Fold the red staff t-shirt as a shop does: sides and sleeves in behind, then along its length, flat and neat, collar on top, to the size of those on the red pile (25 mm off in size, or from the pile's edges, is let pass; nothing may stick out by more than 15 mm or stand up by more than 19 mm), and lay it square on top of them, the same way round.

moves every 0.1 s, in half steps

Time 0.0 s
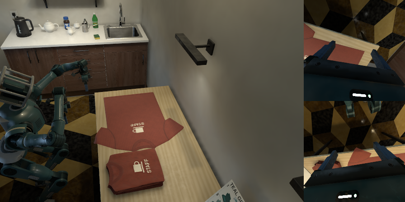C538 R367762524500600500469500595110e376740457 L378769627500600500470500595110e315747652

hold
B503501500
B510502499
B520504498
B531507497
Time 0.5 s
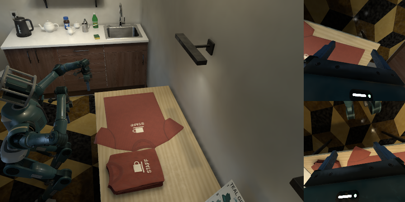C538 R372762526500600500470500595110e380740459 L383769629500600500470500595110e319747654

B541509496
B549511495
B555512494
B561513493
B565514493
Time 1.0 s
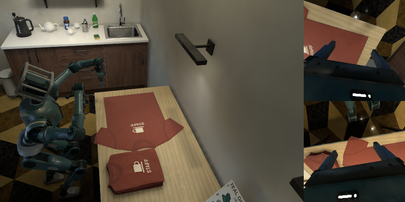C538 R396762539500600500472500596110e401740470 L410769641500600500472500596110e344747666

B568515493
B569515493
B567515493
B565514493
B561513493
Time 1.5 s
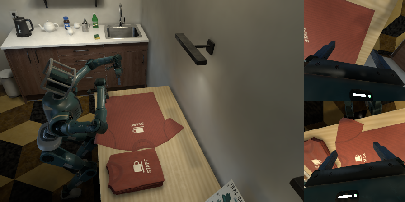C538 R428762553500600500474500597110e431740485 L444769656500600500474500597110e380747682

B556512494
B549511495
B540509496
B531507497
B522505498
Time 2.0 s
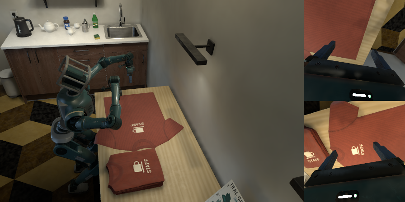C538 R449762562499600500476500597110e452740495 L466769664499600500476500597110e404747693

B511503499
hold
hold
hold
hold
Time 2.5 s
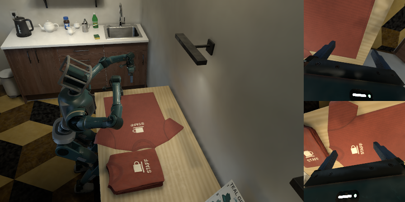C538 R450762563500600500476500597110e455740496 L467769665500600500476500597110e407747694

hold
hold
R517502494500506500500e492494489 L509502505500494500500
R537506489502512498495e485490478 L518504512500488498495e501492496
R556508482502518498500e480488470 L528506516500482498500e501484492
R568510479502524498494e478486471 L535506519499476496491e503480490
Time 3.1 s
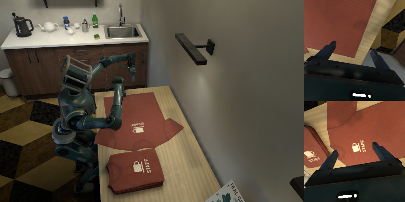C538 R456763561500600501483499599105e452739492 L471770667500600500469500595105e407745693

R577514475502528498500e474480471 L539510523499472496500e505482489
R583518473504530497495e474480475 L540512527499470496496e506486487
R585522472503530495500e485494482 L540516527499470494500e511494488
R585524472503532495496e499508490 L540518525499470494495e515502490
R583528475503532495500 L540522525499468494500
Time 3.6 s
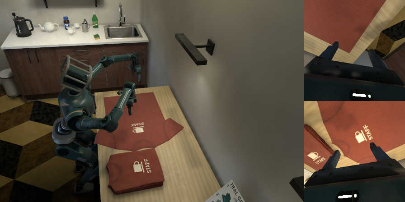C538 R478768554503600503510497599092e448736487 L481773674504600500445502583092e410743690

R579530475503532495496 L538524525497468496496
R575530476503532495500 L535526523499468496500
R573532476501534496495 L533526522499468494495
R569534476501534496500 L529528518499468494500
R568534479503532495496 L527530519499466494496
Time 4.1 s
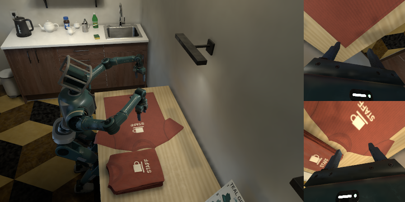C538 R498776547507600504539494592083e451741487 L490780680508600501423506563083e414746688

R564536479503532495500 L524530517499468496500
R560538480503532495496 L522532515499468496496
R556540482503532495500 L518532514499468494500
R554540483501532496495e510510511 L514534512499468494495
R550538483502532498500e510508513 L510534511497468496500
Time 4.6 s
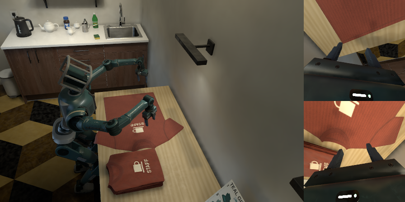C538 R513786542511599504564490576070e454745489 L495788683512599503408510538070e415749688

R546540482502532500495 L507534509498468500495
R542546482501532504500 L505538507496468503500
R538548485501532506495 L505542503497468505496
R537552487501532508500 L503548506495468507500
R533556487499532508496 L501552504495468509495
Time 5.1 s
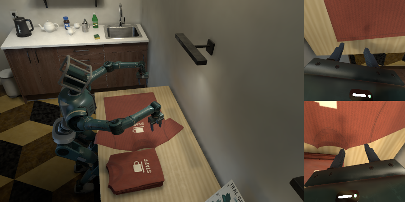C538 R524798538508600502584492554060e458750495 L497799685508600503401508509061e418754687

R531560488499532508500 L501554504497470508500
R529560488499530506496 L500556502497470506496
R523558489501528506500 L500554502497472506500
R519554491501526506500 L500548502497474506500
R513540494501520504500 L500536500497480505500
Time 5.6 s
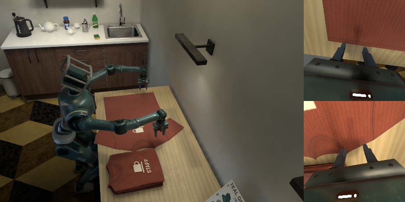C538 R531813535501600500595499530052e463758503 L497813686501600501402501482052e421760685

R508528497498512502500 L498526500498486502500
R504514499498506502500 L498512500
R502504500500502500503 L498504500500498500503
hold
R500498500500500500495 L500500500
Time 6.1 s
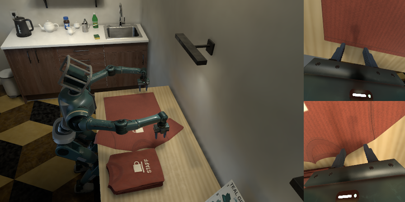C538 R532817534500600500597500524055e463760505 L496816686500600501403500476055e421762685

R500500500 L500500500500500500495
hold
L500500500
hold
hold
R502506500 L500506500
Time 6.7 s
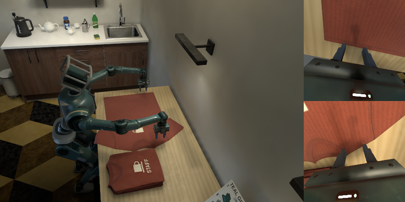C538 R532817534499600500597501524050e464760505 L496817686500600501403500476050e421762685

R502512500 L498514500
R504520499 L498522502498502500500
R504526499500500498500 L498528502
R502530500 L498530502
R502530500 L498530500
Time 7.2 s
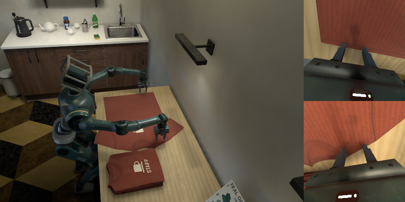C538 R533822534500600500597500524050e464763505 L496822686500600500403500477050e421765685

R502530500 L498530500
R500530502 L500530500
R500522500 L500522500
R500514500 L500514500
R500506500500502500500 L500510500
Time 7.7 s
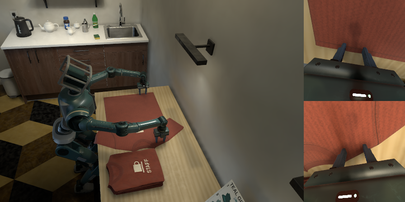C538 R533828534500600500597500524050e464766506 L496828686500600500403500477050e421767686

R500506500
hold
hold
R500506500500500500495 L500510500500502500495
hold
hold
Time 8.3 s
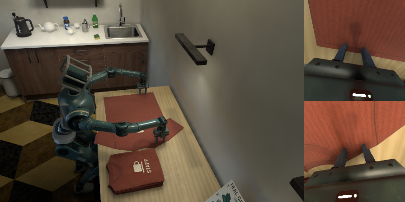C538 R533828534501600500597499523045e464766505 L496828686500600500403500477045e421767686

hold
R502506500500500500495 L502510502500500500495
hold
hold
L500510500
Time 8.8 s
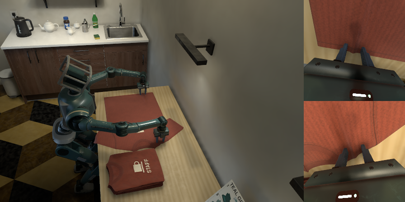C538 R533828534501600500597499523040e464766505 L496828686500600500403500477040e421767686

R502504500500500500494 L500510500500500500495
hold
L500508502500500502497
hold
R502504500500500500495 L500510502500500500497
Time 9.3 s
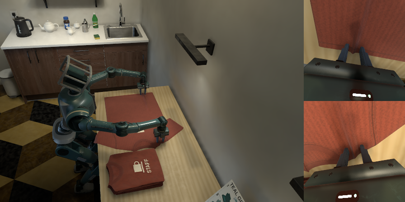C538 R533828534501600500597499523031e464766505 L496828686500600500403500477030e421767685

hold
hold
hold
R500504500500500500495 L500508502500500500494
hold
R502504500
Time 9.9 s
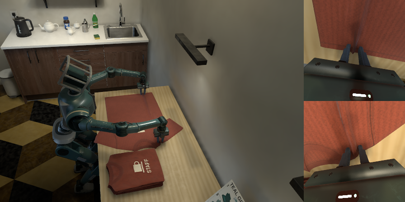C538 R533828534501600501597499523025e464766505 L496828686500600500403500477025e421767686

hold
R502504500498500500495 L500508500500500502495
hold
hold
hold
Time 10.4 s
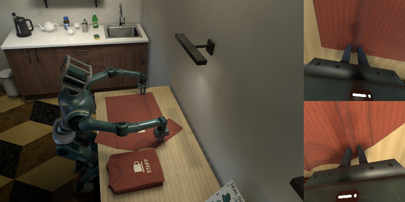C538 R533828534501600500597500523020e464766506 L496828686500600500403500477020e421767686

R500504500500500500495 L500508500500500500494
hold
R502504500500500500497 L500508502
hold
R500504500500500500497 L500508502500500500495
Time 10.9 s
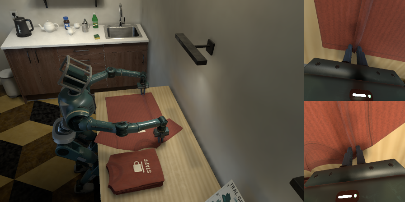C538 R533828534501600500597499523011e464766505 L496828686500600500403500477012e421767686

hold
hold
hold
R502504500500500502497 L500508502500500502496
hold
hold
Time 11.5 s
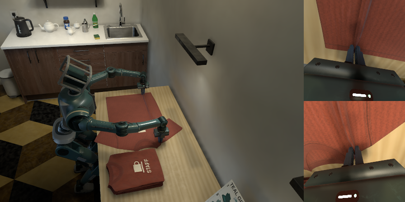C538 R533828534500600501597500523006e464766506 L496828686500600500403500478006e421767685

hold
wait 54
R500500500 L500504500e500490498
R500488500e500480498 L500492500e500482500
R500472500500500500495e500462500 L500476500e498470502
R500454500e500448500 L498456502e498454502
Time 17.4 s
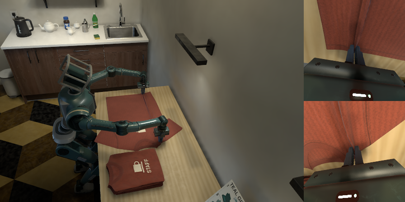C538 R533825534500600500597500523004e464762506 L496825686500600500403500478005e421764685

R500446500e500448500 L498446502e498448500
R502442500e500448500 L500440500e500446500
R500444500e500450500 L500444500e500450500
R500452500e500454500 L500452500e500454500
R500456500e500456500 L500458500e500456500
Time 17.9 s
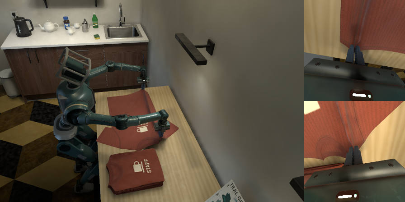C538 R533812534500600501597500523004e464749506 L496812686499600500403499477005e421750686

R500458500e500456500 L502458500e500456500
R500464500e500458500 L500464500e500458500
R500478500e500470500 L500476500e500470500
hold
hold
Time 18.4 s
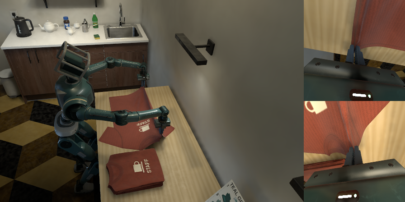C538 R533804534500600501597500523004e464740506 L496804686499600500403500477005e421742685

hold
hold
hold
hold
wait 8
R502486500499500496500 L500486502499500496500
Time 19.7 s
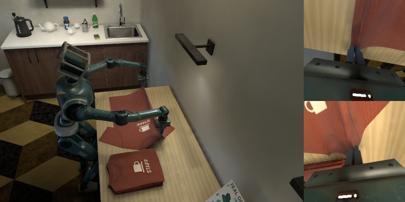C538 R533804535500600501597500523004e464740506 L496804686500600500403500477005e421742685

R502470500501500492500 L502472502501500492500
R502454500502500488500 L502454502503500490500
R502446498502500488500 L502446502504500487495
R504438499504500485500 L504438501504500483500
R504434499504500483500 L504434501504498483500
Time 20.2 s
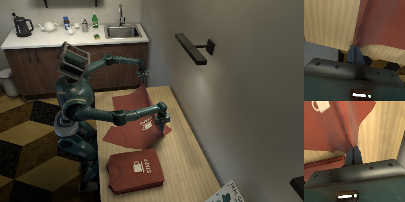C538 R534792535510599503597489523004e462734499 L497792687510599502403510478004e416736690

R504432499504500483500 L504432501504500483500
R504430501504500483500 L504430501504500483500
R504430501504500483500 L504432501504500483500
R504430501504500481500 L504430501504500483500
R506432501506500481500 L506430503506500481500
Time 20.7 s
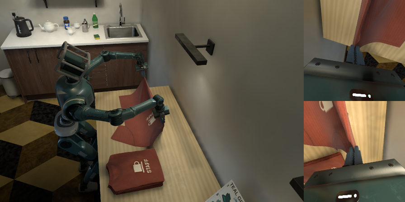C538 R535774535526596506594474523004e457727492 L498774687525597505406525478004e410730694

R506432503506500481500 L509430505505500479500e475474509
R509432507505500479500e484472486 L509432507505500479500e476470505
R511430507503500479500 L509432509505500479500e481478507
R511430509505500479500 L512430511505500479500e486480504
R512432511505500479500 L514432514505500479500
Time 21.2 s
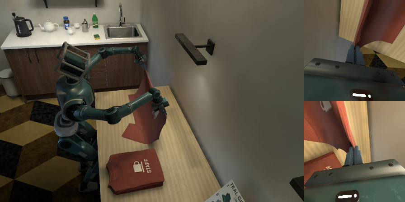C538 R537756537543590511587456521004e453720489 L500756689542590510412544480004e405723696

R514434512505500479500 L514432512506500481500
R516430512503500479500 L514432514505498479500
R516430514503500479500 L516430514505498479500
R514432514505500479500 L516432516505500479500
R516434514505500479500 L516432514505500479500
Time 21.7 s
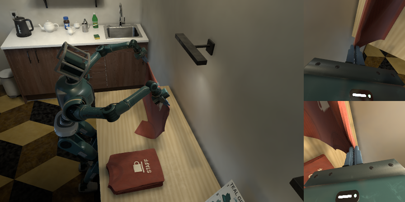C538 R541740540557581514579442519004e452716489 L504740692556582513421558481004e403719696

R516432514505500479500 L516432514505500479500
R518432514505500479500 L518432516505500479500
R518432516505500477500 L521432517505500477500
R521432517505500477500 L521432517505500477500
R523432517505502477500 L523434519507500477500
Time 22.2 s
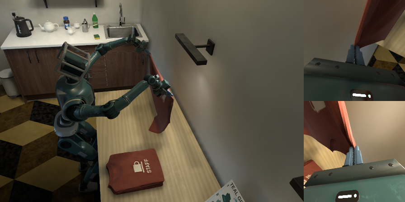C538 R546720544572567518565426516004e451712492 L509720696572567517435574484004e402716695

R525434519505502477500 L525434521507500477500
R527434519505500477500 L527434521505500477500
R527436521505500477500 L527436523505500477500
R527438521505500477500 L527438523505498477500
R527444521505500479500 L527442521505498479500
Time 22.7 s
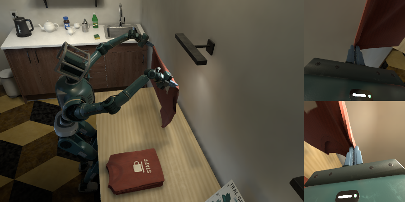C538 R553703550584550520549414512004e452708499 L516704702584551519451586488004e405713691

R525450519506500481500 L525448519506500481500
R518462514504500485500 L518462516504500485500
R512474511501500490500 L512474513503500492500
R506486503 L507486505501500496500
hold
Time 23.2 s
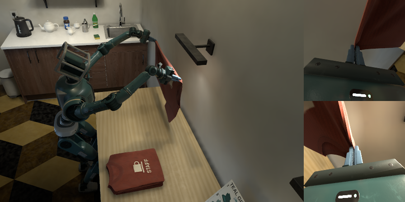C538 R557694553589541521539409510004e453707504 L521694705589541520460591491004e408711687

R502498498
hold
hold
hold
hold
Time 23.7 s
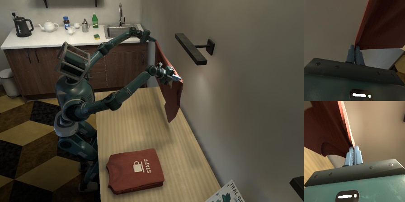C538 R557694553589541521539409510004e453707504 L521694705589541520460591491004e408712687

hold
hold
hold
hold
hold
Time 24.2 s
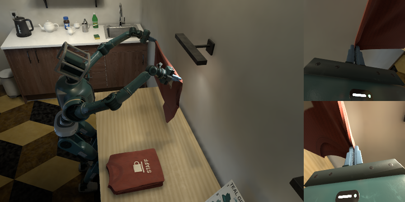C538 R557694553589541521539409510004e453707504 L521695705589541520460591491004e408712687

hold
hold
hold
hold
hold
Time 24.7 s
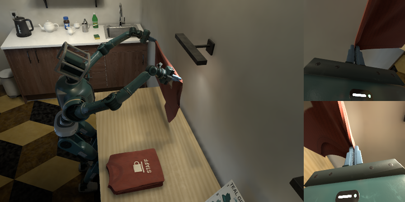C538 R557694553589541521539409510004e453707504 L521695705589541520460591491004e408712687

hold
hold
hold
hold
hold
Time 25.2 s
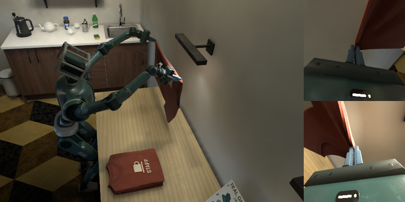C538 R557694553589541521539409510004e453707504 L521695705589541520460591491004e408712687

hold
hold
hold
R494510499e494496487 L494512499
R488524498500500502500 L486524498500498502500
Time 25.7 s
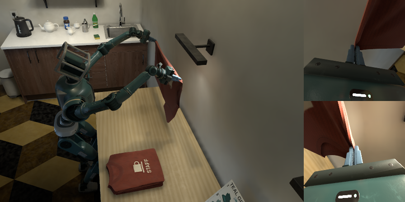C538 R557695553589541521539409510004e453707503 L520695705589541520460591491004e408712688

R479536495499500506500 L477538497499498506500
R473544494499500508500 L473544494497500508500e470510528
R468550490499500508500 L469550494497500508500e464512531
R464550491497500508500 L465550493497500508500
R460550491497500508500 L460552489497500510500
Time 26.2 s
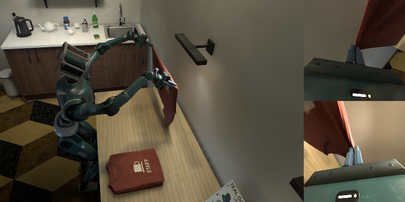C538 R551706551586546521545411510004e450709493 L514706704586546521455589489004e399716696

R458550490497500508500 L456550490497502510500
R458548488497500510500 L454548490499502510500
R454546488497502510500 L452546490497500510500
R454544490497500510500 L452544490497500510500
R454544488497500510500 L452544490497500510500
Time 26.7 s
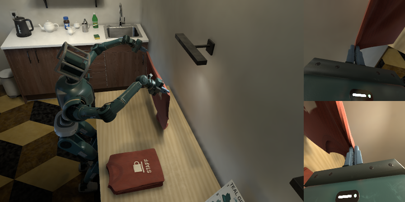C538 R538720548582554520553416513004e446713483 L501720701581555519447584487004e389721703

R454544488497500510500 L454546488497500510500
R454546488497500510500 L454546488497500510500
R454548488497500510500 L454546490497500510500
R454548488498500512500e482508474 L454548490498500512500
R456548488496500513500 L454548490498500512500
